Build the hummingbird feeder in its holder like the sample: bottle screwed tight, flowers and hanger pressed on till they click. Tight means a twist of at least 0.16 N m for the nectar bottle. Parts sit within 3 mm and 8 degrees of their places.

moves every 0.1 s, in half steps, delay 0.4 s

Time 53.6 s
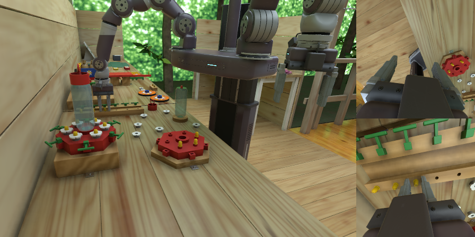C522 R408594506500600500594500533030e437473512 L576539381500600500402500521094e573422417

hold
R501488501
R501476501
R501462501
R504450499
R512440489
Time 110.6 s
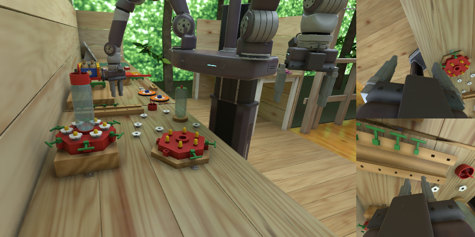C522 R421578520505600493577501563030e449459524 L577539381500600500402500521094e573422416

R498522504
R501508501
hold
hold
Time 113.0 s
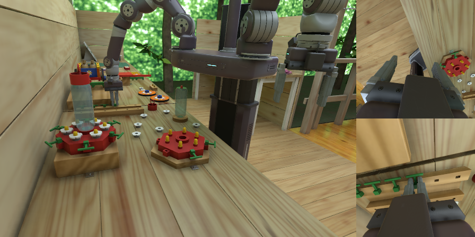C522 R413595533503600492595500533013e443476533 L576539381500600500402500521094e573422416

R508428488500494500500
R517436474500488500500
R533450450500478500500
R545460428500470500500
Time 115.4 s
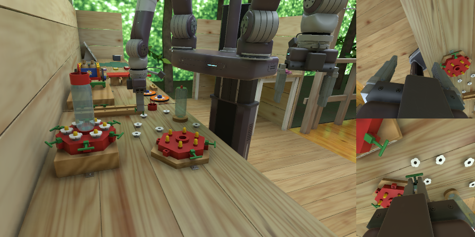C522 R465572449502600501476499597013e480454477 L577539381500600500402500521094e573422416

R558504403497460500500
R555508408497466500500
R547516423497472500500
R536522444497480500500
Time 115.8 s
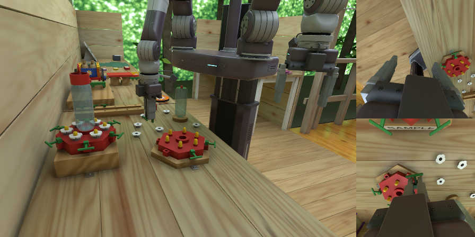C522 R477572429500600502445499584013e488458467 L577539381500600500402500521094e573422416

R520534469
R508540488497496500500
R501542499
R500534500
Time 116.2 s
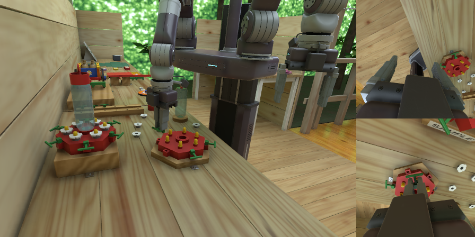C522 R489574410500600502426499567013e495467457 L577539381500600500402500521094e573421416

R500520503
R500506503
hold
hold
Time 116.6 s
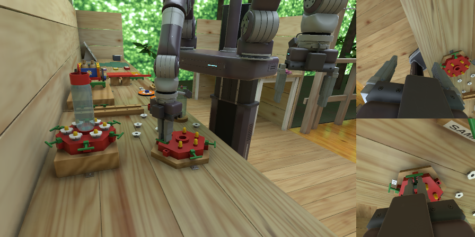C522 R491582406500600501423499564013e496475454 L577539381500600500402500521094e573421416

hold
hold
hold
hold
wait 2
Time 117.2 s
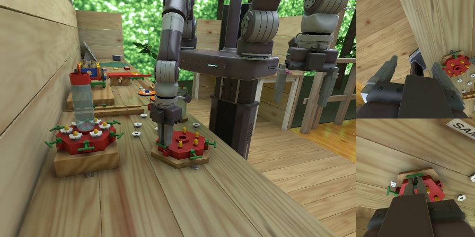C522 R491585406500600500423500564013e496477453 L577539381500600500402500521094e573421416

hold
R499500501
R497504500499498499500
R497506500
R499508501
R500512503
R500514503
R501508501
R500502503
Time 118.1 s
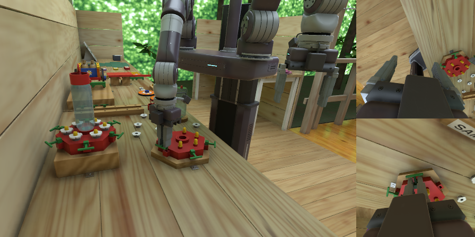C522 R491586405500600500422500563013e496478453 L577539381500600500402500521094e573421416

R500500503
hold
R500500503
R500510503
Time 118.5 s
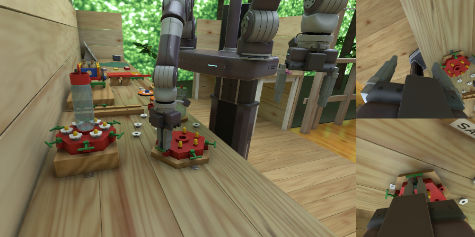C522 R491588405500600500422500563013e496480452 L577539381500600500402500521094e573421416

R500520503
R500516503
hold
hold
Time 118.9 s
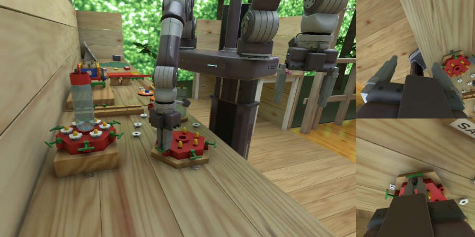C522 R491589405500600500422500563013e496480452 L577539381500600500402500521094e573421416

R500502503499500501511
hold
R501500501500500500500
hold
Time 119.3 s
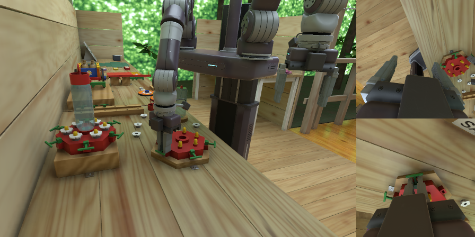C522 R491591405500600500422500563013e496483452 L577539381500600500402500521094e573421416

R501490501
R500478503
R494470508500502500500
R483470520500506500500
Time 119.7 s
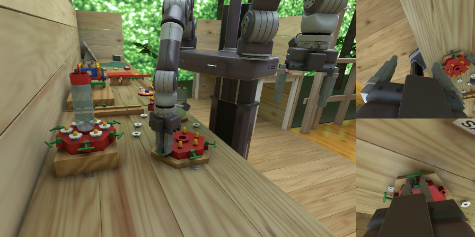C522 R491592405500600500422500563024e496483452 L577539381500600500402500521094e573422416

R467472538500514500506
R446476556500522500500
R431484572501528499500
R423492579501534499500e452476540 Le503500497
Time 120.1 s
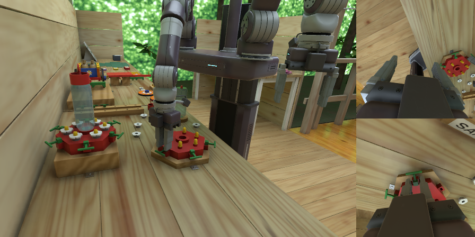C522 R490588406500600500423500564024e496480453 L577539381500600500402500521094e573421416

R420496584501540499500
R420498587503544500500
R421498586503546500500
R421498586501548499500
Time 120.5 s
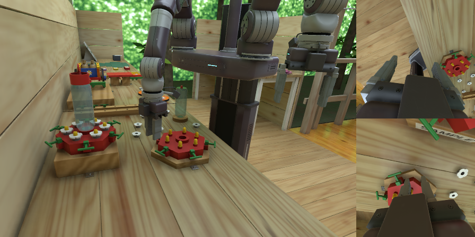C522 R478584418501600500435501576030e489472458 L577539381500600500402500521094e573421416

R424500589501550499500
R424500589501550499500
R427500592501552499500
R427498592501554499500
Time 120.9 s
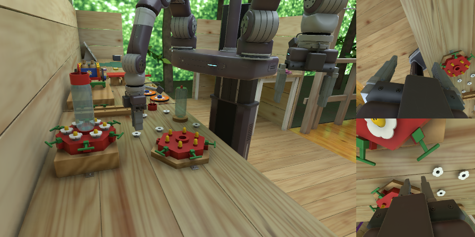C522 R462583435502600500461501592030e478468467 L577539381500600500402500521094e573421416

R429500595501554499500
R431500594501554499500
R433500597501554499500
R435498598500554500500
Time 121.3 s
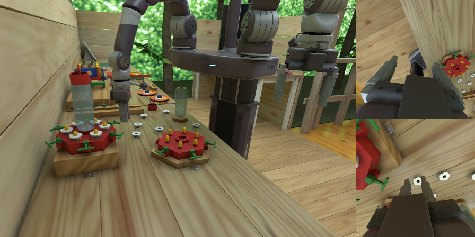C522 R446583453504600499497501600030e467465477 L577539381500600500402500521094e573421416

R436498600500554500500
R440500601501552499500
R443500601501550499500
R444500603501550501500
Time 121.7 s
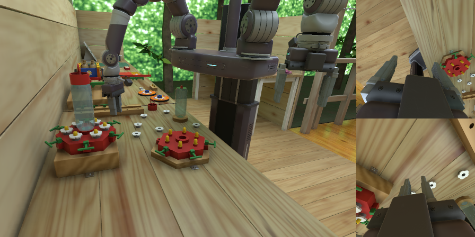C522 R432584472506600497535500594030e456464489 L577539381500600500402500521094e573421416

R447500603500548500500
R448500605500546500500e482514570 Le501500499
R448502605500542500500
R448506605501538499500
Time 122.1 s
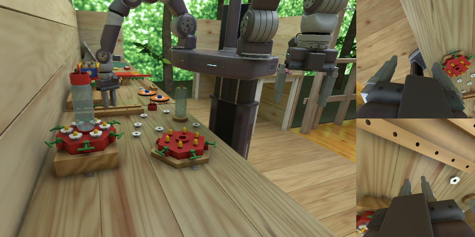C522 R419583492505600495567500575030e448465503 L576539381500600500402500521094e573421416

R452512596501534499500
R457520587501528501500
R469526562501520501500
R484528536501512501500
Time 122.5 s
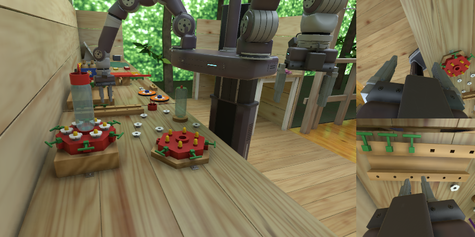C522 R409584513504600492587500550030e444467518 L576539381500600500402500521094e573421415

R494522514
R498510504
hold
hold
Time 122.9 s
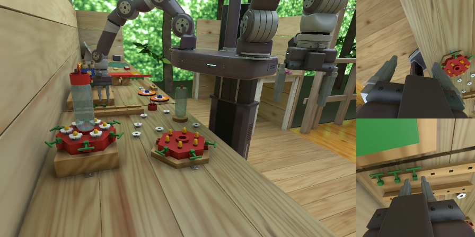C522 R401588529503600491594500534030e439474529 L576539381500600500402500521094e573421415

hold
R501500501
hold
hold
hold
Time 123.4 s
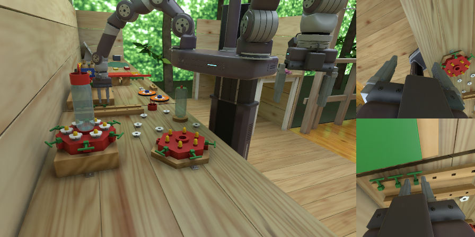C522 R400591529503600492595500533030e438477530 L576539381500600500402500521094e573421416

hold
hold
hold
R503498500
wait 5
R502508496
R502516493497502500500
R503520495
R503518497
R503510500
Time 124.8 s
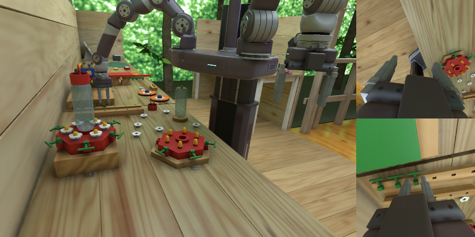C522 R400591530503600492594500533030e438477530 L576539381500600500402500521094e573421416

R500502500
hold
R503498500500500500470
hold
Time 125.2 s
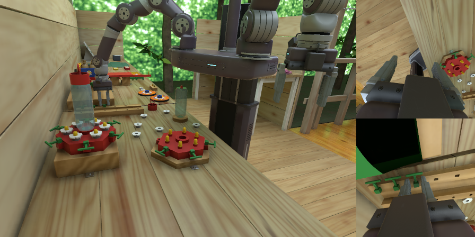C522 R400595528503600491595500532030e438480530 L576539381500600500402500521094e573421416

hold
hold
hold
hold
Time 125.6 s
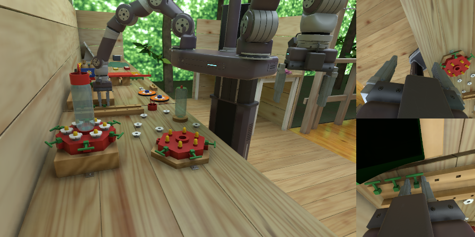C522 R400595528503600491595500532019e438481530 L576539381500600500402500521094e573421416

R501482501
R501464501
R501442501
R503428497500496500500
R509426489501484499500
R520436477501470499500
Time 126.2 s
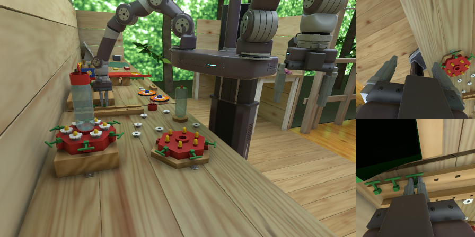C522 R400594528503600491595500532013e438480530 L576539381500600500402500521094e573421416

R535450453501450499500
R551462431500432500500
R559474416500416500500
R562486413500410500500
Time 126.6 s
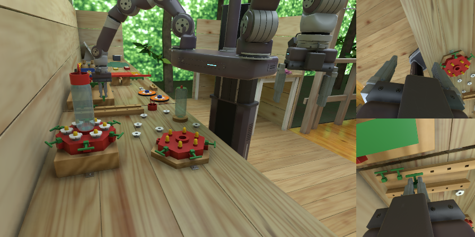C522 R401581528503600491593501536013e441469529 L576539381500600500402500521094e573421415

R562494413500406500500
R560498420499406499500
R558498424499404499500
R557498428500404500500e536494450 Le501500499
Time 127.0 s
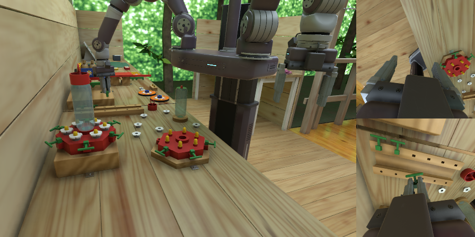C522 R410573515505600495568500573013e447459520 L576539381500600500402500521094e573421416

R557500431499404501500
R559500434497404500500
R559500437497404500500
R557500441497406500500
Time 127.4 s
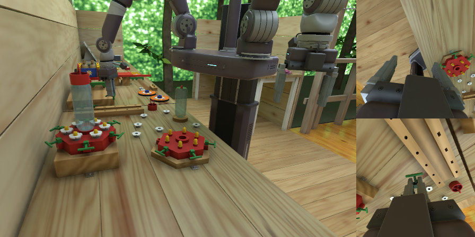C522 R422572498507600500507500600013e452455508 L576539381500600500402500521094e573421416

R561500443497404500500
R561498446497404500500
R563498447497406500500
R564500449497404500500
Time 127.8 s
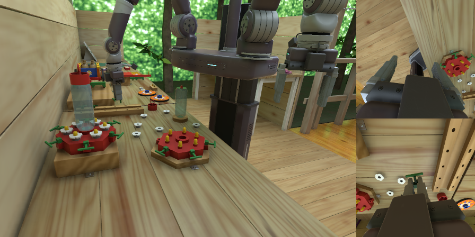C522 R434572484504600504442499582013e460454498 L577539381500600500402500521094e573421415

R567500452499404499500
R571500453497404497500
R573500456497404497500
R575500461497404497500e548498479 Le501500499
